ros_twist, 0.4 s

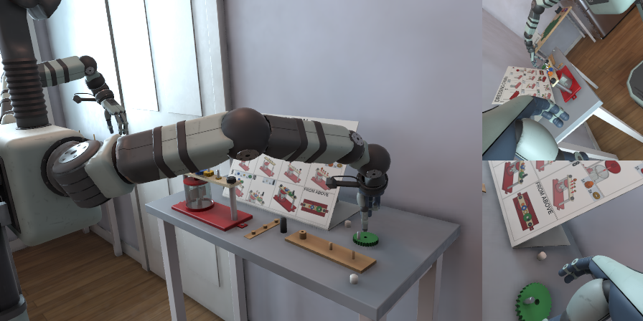R 601 -482 59, 0 0 -100, 89 45 0, 67, tips 13 -1 104, 20 79 105, 5 79 105, -8 34 55. L 416 377 228, 1 -1 -100, -17 99 -1, 46, tips 13 -10 104, 20 -68 105, 5 -69 105, -8 -34 56. Base. Camera -184 -902 469, 66 70 -27, 72 -69 -7

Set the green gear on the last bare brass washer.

right_twist: {linear: {x: 0.000, y: -0.003, z: -0.020}, angular: {x: 0.00, y: 0.00, z: 0.00}}
right_gripper: {position: 0.068}
right_thumb: {thumb_x: 0.000, thumb_y: 0.000, thumb_z: 0.000}
right_index: {index_x: 0.000, index_y: 0.000, index_z: 0.000}
right_middle: {middle_x: 0.000, middle_y: 0.000, middle_z: 0.000}
right_ring: {ring_x: 0.000, ring_y: 0.000, ring_z: 0.000}
left_twist: {linear: {x: -0.001, y: 0.000, z: 0.000}, angular: {x: 0.00, y: 0.00, z: 0.00}}
left_gripper: {position: 0.046}
left_thumb: {thumb_x: 0.000, thumb_y: 0.000, thumb_z: 0.000}
left_index: {index_x: 0.000, index_y: 0.000, index_z: 0.000}
left_middle: {middle_x: 0.000, middle_y: 0.000, middle_z: 0.000}
left_ring: {ring_x: 0.000, ring_y: 0.000, ring_z: 0.000}
cmd_vel: {linear: {x: 0.000, y: 0.000}, angular: {z: 0.000}}
